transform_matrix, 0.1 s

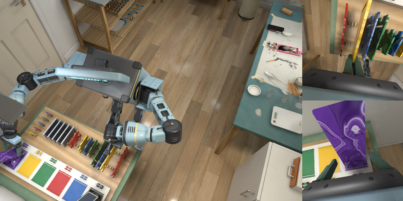R 660 -416 105, 53 -3 -85, -5 -100 1, 98. L 404 175 166, -1 -4 -100, -10 -99 4, 5. Base. Camera 726 548 1417, -47 -21 -86, -38 92 -1
right matrix: 0.846 -0.048 0.531 0.660 -0.035 -0.999 -0.035 -0.416 0.532 0.011 -0.847 0.105; gripper: 0.098
left matrix: 0.995 -0.096 -0.007 0.404 -0.096 -0.994 -0.042 0.175 -0.003 0.042 -0.999 0.166; gripper: 0.005
base: 0.000 0.000 0.000

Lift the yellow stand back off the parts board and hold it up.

right matrix: 0.830 0.029 0.557 0.646 0.066 -0.997 -0.046 -0.395 0.554 0.075 -0.829 0.134
left matrix: 0.986 -0.164 -0.020 0.436 -0.165 -0.977 -0.138 0.156 0.003 0.139 -0.990 0.188; gripper: 0.000
